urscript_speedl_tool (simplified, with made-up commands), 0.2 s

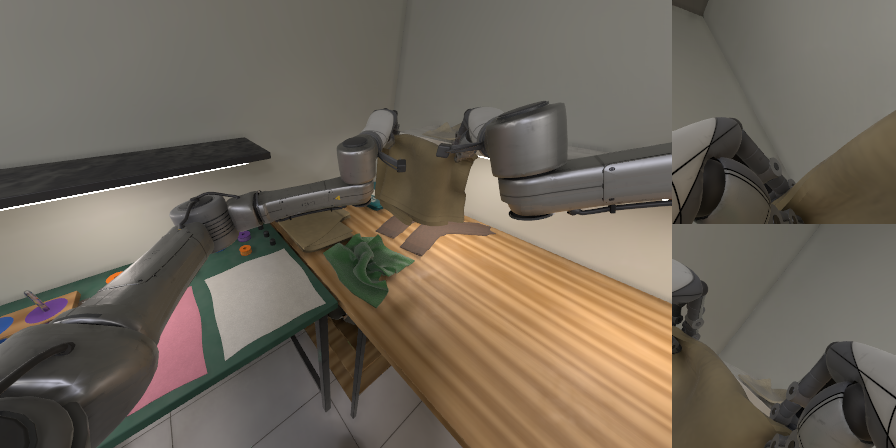R 280 141 514, 17 73 66, 19 -69 70, 3, tips 16 38 135, 26 56 136, 7 57 138, -11 55 132. L 157 141 659, 39 47 79, -18 88 -43, 3, tips 16 -38 135, 26 -57 137, 9 -59 139, -11 -54 133. Base. Head 15 33. Camera 497, 0 55 84, 100 0 0

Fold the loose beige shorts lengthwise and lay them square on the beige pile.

right: speedl(in_tool([0.112, 0.052, 0.052, -0.04, 0.00, -0.02]), a=5)
right: rq_move(255)
right: set_thumb([0.000, 0.000, 0.000])
right: set_index([0.000, 0.000, 0.000])
right: set_middle([0.000, 0.000, 0.000])
right: set_ring([0.000, 0.000, 0.000])
left: speedl(in_tool([-0.120, -0.035, 0.063, 0.06, -0.02, -0.06]), a=5)
left: rq_move(255)
left: set_thumb([0.000, 0.000, 0.000])
left: set_index([0.000, 0.000, 0.000])
left: set_middle([0.000, 0.000, 0.000])
left: set_ring([0.000, 0.000, 0.000])
set_base([0.000, 0.000, 0.00])
set_head([0.00, 0.00])
